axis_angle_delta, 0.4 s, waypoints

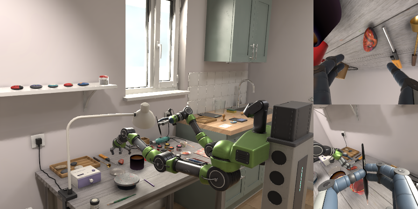R 835 -75 1019, 71 63 -32, 67 -75 0, 0, tips 0 -9 129, 12 7 131, -12 7 131. L 931 191 831, 43 -45 -78, 63 77 -9, 99, tips 0 59 146, 12 -57 146, -12 -58 146. Camera -515 1235 1490, 71 -68 -17, -69 -72 2

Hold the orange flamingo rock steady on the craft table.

right position: 1.9 4.3 -1.2; rotation: -0.48 0.70 0.53 0.7; thumb: 0.0 0.7 -0.4; index: 0.0 -0.7 -0.5; middle: 0.0 -0.6 -0.3
left position: 0.0 0.0 0.0; gripper: 6.2; thumb: 0.0 -2.0 -0.7; index: 0.0 2.1 -1.0; middle: 0.0 1.9 -0.8
